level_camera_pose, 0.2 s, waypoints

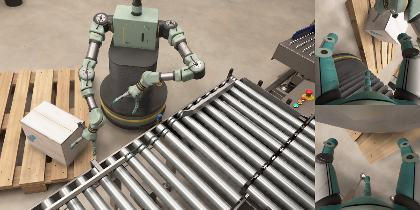R -330 1462 983, -39 90 -18, 78 43 45, 142, tips 0 -82 146, 71 41 147, -71 41 146. L -95 1247 1169, -60 78 -16, -64 -60 -48, 142, tips 0 82 146, 71 -41 146, -72 -41 146. Camera 1788, 6 73 68, 100 -9 0
R418865496461590482578543545142t500500500i500500500m500500500 L476812542440578484436440452142t500500500i500500500m500500500

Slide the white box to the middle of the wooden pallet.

R416866495458587476577549541142i499500500 Lt500500501
